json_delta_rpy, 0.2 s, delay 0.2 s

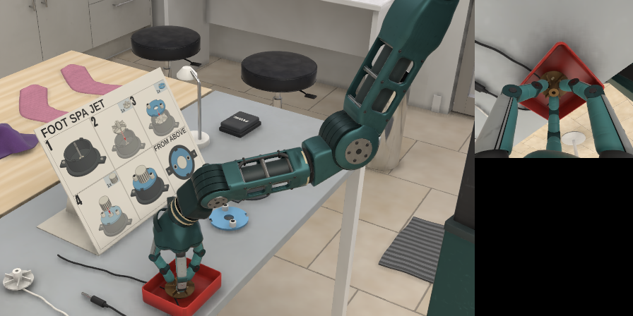R 334 373 39, 0 0 -100, -90 -44 0, 23, tips 0 -20 153, 17 10 153, -18 10 153. Base. Camera -461 1026 899, 61 -62 -50, -71 -71 2

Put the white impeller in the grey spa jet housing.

{"arm": {"position": {"x": -0.1, "y": -0.1, "z": 14.8}, "grip": 0.18}}
